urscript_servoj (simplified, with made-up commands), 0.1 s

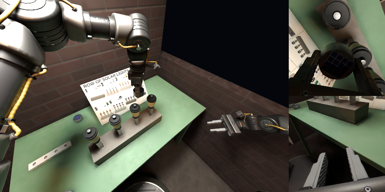R joints 67 73 -109 83 -14 65 -148, 426 -399 98, 7 95 -32, 100 -4 8, 35. L joints 119 -1 -114 83 -70 33 76, 536 20 292, -2 0 -100, -99 13 2, 58. Torso joints 701. Base. Camera 132 -2 661, 70 -1 -71, -2 -100 0
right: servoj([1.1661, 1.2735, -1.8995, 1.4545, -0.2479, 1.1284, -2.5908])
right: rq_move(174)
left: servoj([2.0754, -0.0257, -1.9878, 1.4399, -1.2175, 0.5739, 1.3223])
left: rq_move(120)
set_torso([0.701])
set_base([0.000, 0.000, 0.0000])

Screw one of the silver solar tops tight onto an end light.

left: servoj([2.0830, -0.1920, -2.0238, 1.2536, -1.2211, 0.6565, 1.4693])
left: rq_move(143)
